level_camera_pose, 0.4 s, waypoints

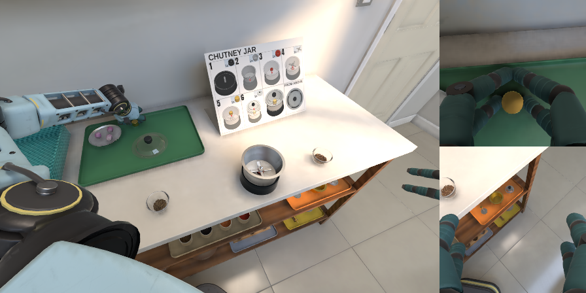R 472 355 197, 25 77 59, 92 0 -39, 112, tips 19 -66 131, 19 66 131, -19 66 131, -19 -66 131. L -354 515 619, -15 80 58, 97 -1 26, 0, tips 19 6 131, 19 -7 130, -19 -18 131, -19 18 131. Base. Head 32 48. Camera 545, 0 74 67, 100 0 0
R618589299525577559592500461112t500500500i500500500m500500500r500500500 L411629405485580558597499526000t500500500i500500500m500500500r500500500 B500500500 E500500

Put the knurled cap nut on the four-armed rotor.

L415619403484581557597500526000t500497499i500503498m500505499r500495498 B500501499 E499500
